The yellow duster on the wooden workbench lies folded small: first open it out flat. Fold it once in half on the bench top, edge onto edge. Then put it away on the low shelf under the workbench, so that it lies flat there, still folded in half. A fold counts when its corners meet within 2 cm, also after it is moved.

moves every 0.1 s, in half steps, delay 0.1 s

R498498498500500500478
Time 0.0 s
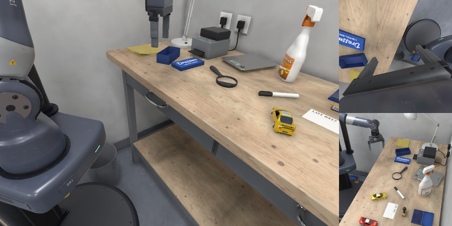C536 R494539410500600499474499403110e435461353

R499502504500496500500
R501504516500490500500
R505512536500478500500
R508518557500464500500
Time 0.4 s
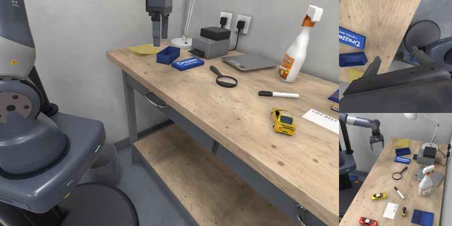C536 R494540413500600499480499402088e436461354

R509522572500454500500
R508524577502450498500
R509526582502450498500
R509526580502450500500
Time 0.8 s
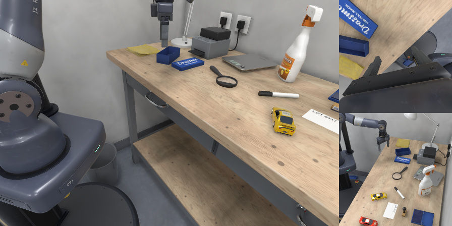C536 R497545429500600500514499401088e442466365

R509526580500450500500
R509524580500450498500
R511526582502448498500
R509526580502450500500
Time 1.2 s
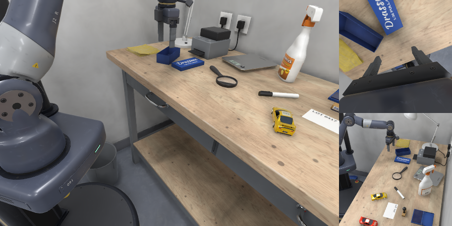C536 R499551447501600499551499414088e449476379

R509524580502450500500
R509524580502450498500
R509526580500450498500
R509524573500454500500
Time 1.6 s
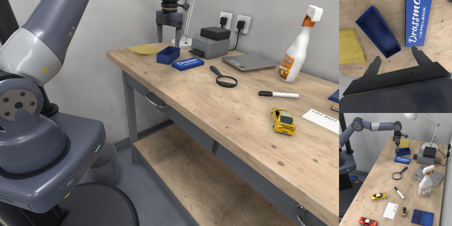C536 R502557468501600500582500443088e456494396

R508518559502464500500
R506510538502476498500
R502504519502486498500
hold
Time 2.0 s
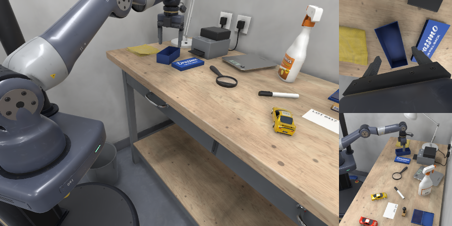C536 R503560477500600500592500460088e458508404

hold
hold
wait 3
R497498495
hold
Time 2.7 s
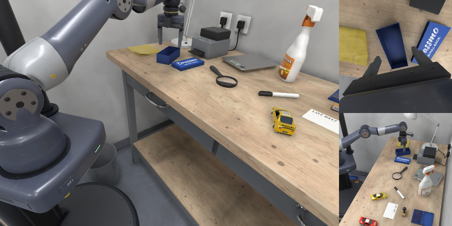C536 R503561477501600501592500461088e459509405

R498498498
hold
R498500498
R497508497
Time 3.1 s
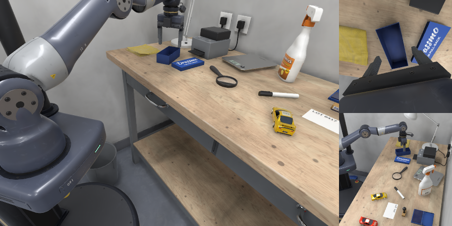C536 R503560477501600501592500461088e459508405

R497518497498502500500
R497530497
R497538497500502502500
R497540497500502502500
